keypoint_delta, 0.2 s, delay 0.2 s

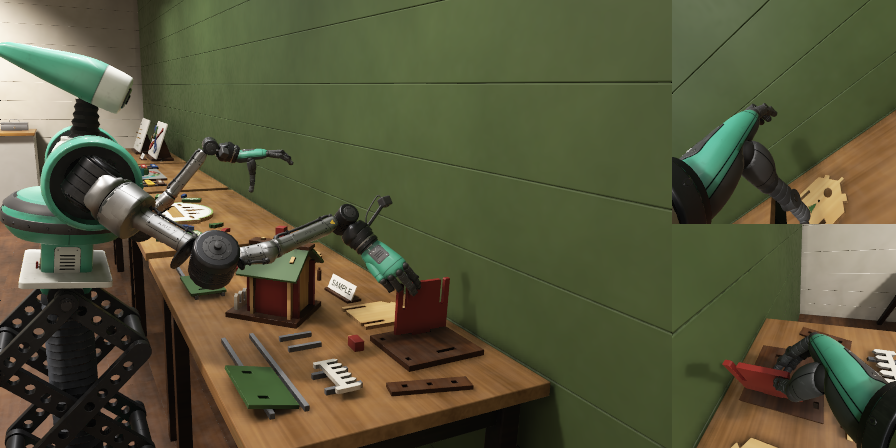R 186 440 1269, 57 77 29, 38 7 -92, 5, tips 15 35 125, 25 54 125, 6 56 126, -10 43 56, -22 42 51. L -200 282 1853, 53 83 16, -80 55 -25, 96, tips 15 31 111, 21 -125 111, 4 -125 112, -13 -126 109, -30 -121 88. Base. Camera 576, 0 23 97, 100 -2 0

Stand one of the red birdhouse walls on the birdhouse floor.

R500508499501499496497499505t502519493i497489496m499493496r500499501l500500500 L500500500t500501500i500500500m500499500r500501500l500500500 B500500500
